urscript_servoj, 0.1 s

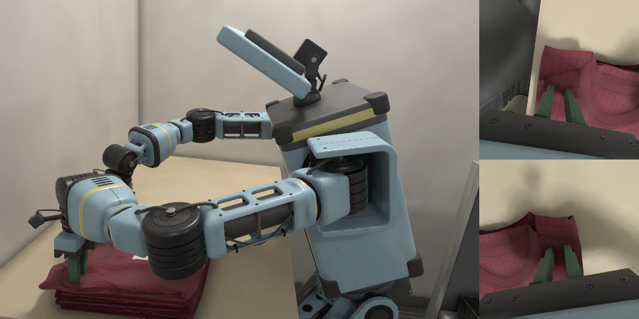R joints 111 5 -101 62 -92 76 -119, 596 -12 82, 9 0 -100, -5 -100 0, 20. L joints 101 32 -83 75 -102 85 40, 603 211 82, 6 -1 -100, -5 -100 0, 20. Torso joints 434. Base. Camera 261 904 617, -1 -95 -31, -100 -2 9
servoj([1.9306, 0.0794, -1.7586, 1.0803, -1.6074, 1.3312, -2.0685]) # right
rq_move(208) # right
servoj([1.7621, 0.5500, -1.4479, 1.3126, -1.7864, 1.4857, 0.7031]) # left
rq_move(208) # left
set_torso([0.434])
set_base([0.000, 0.000, 0.0000])

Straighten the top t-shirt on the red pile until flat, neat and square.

servoj([1.9281, 0.0712, -1.7566, 1.0548, -1.6048, 1.3315, -2.0862]) # right
servoj([1.7640, 0.5400, -1.4471, 1.2910, -1.7855, 1.4839, 0.6915]) # left
